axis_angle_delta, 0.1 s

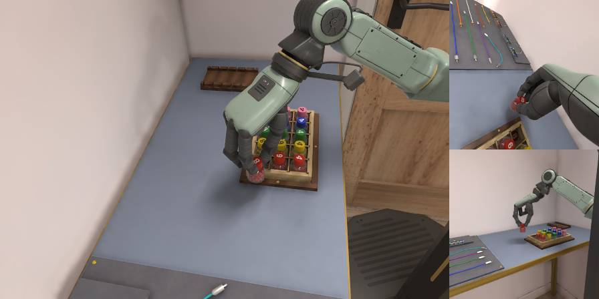R 60 481 117, -2 7 -100, -31 95 7, 13, tips 19 38 148, 31 70 150, 8 69 149, -13 50 69. Base. Camera -350 592 574, 70 -9 -71, -21 -97 -8

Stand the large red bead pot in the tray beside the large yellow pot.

position: 4.1 -1.8 0.1; rotation: -0.99 -0.11 0.04 0.3; gripper: 0.0; thumb: 0.2 1.2 -0.3; index: -0.1 -0.5 -0.2; middle: 0.0 -0.4 -0.2; ring: 0.0 0.1 -0.2
base: 0.0 0.0 0.0
